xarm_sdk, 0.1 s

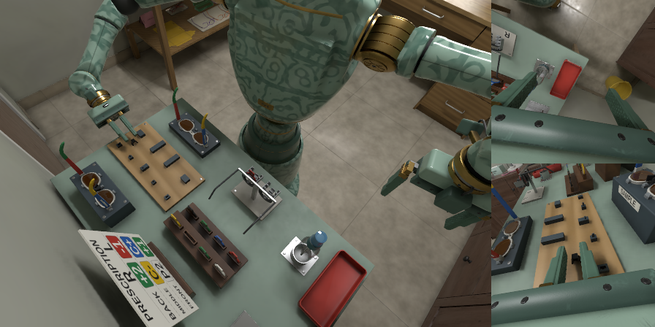R 480 -304 50, 20 89 -40, 97 -22 -2, 21. L 397 434 310, 0 0 -100, 0 100 0, 110. Base. Camera 736 235 759, -45 -22 -86, -53 85 6
right.set_servo_cartesian([479.5, -304.1, 50.0, -177.1, -66.2, 74.4])
right.set_gripper_position(163)
left.set_servo_cartesian([397.4, 433.8, 310.0, -180.0, 0.0, -180.0])
left.set_gripper_position(850)
base.move(0.0, 0.0, 0.0)

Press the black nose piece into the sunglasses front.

right.set_servo_cartesian([479.8, -301.9, 54.8, -178.6, -52.3, 76.2])
left.set_servo_cartesian([397.8, 434.1, 309.7, -180.0, 0.0, -180.0])
base.move(-0.1, 0.1, 0.0)
